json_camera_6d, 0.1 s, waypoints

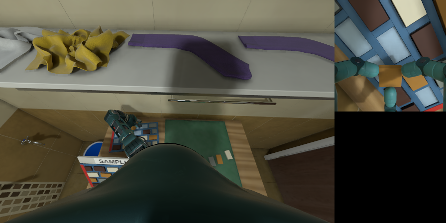R -256 129 850, 1 57 82, -84 45 -30, 36, tips 0 -27 136, 23 13 137, -22 13 136. Base. Head 0 57. Camera 833, 0 -54 -84
{"arm": {"position": [-0.256, 0.129, 0.850], "rotation": [0.541, 0.690, -0.480, -0.841, 0.451, -0.299], "gripper": 0.036, "thumb": [0.000, -0.027, 0.136], "index": [0.023, 0.013, 0.137], "middle": [-0.022, 0.013, 0.136]}, "base": [0.000, 0.000, 0.000], "head": [0.001, 1.000]}

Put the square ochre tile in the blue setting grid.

{"arm": {"position": [-0.296, 0.145, 0.840], "rotation": [0.675, 0.612, -0.412, -0.738, 0.561, -0.376], "gripper": 0.021, "thumb": [0.000, -0.019, 0.132], "index": [0.011, 0.005, 0.129], "middle": [-0.012, 0.008, 0.131]}, "base": [0.001, 0.000, 0.000], "head": [0.004, 1.000]}
